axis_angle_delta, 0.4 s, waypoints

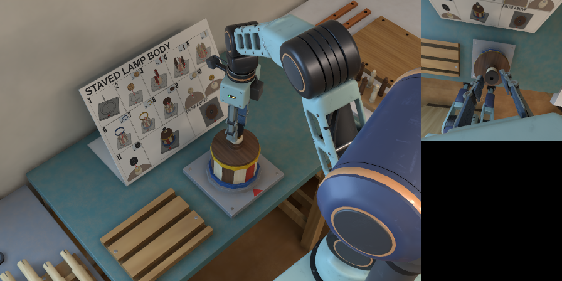R 455 -67 1013, 0 0 -100, 45 -89 0, 45. Base. Camera -162 518 2028, 48 -39 -78, -62 -78 1

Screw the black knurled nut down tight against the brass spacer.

position: 0.0 0.0 0.1; rotation: 0.00 0.00 1.00 47.9
